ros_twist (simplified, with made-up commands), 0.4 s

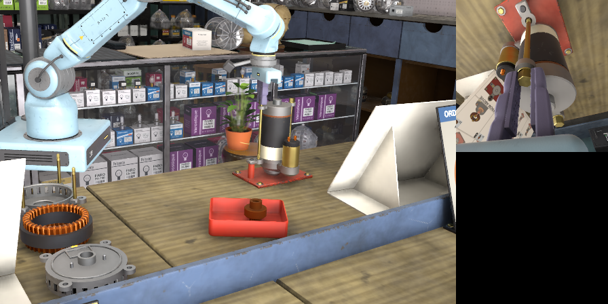R 667 -115 227, 0 0 -100, -36 93 0, 12. Base. Camera 615 -1601 527, -2 96 -29, 100 3 3

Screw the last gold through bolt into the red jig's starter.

twist: {linear: {x: 0.013, y: 0.000, z: 0.000}, angular: {x: -0.03, y: 0.00, z: -2.10}}
gripper: {position: 0.000}
cmd_vel: {linear: {x: 0.000, y: 0.000}, angular: {z: 0.000}}
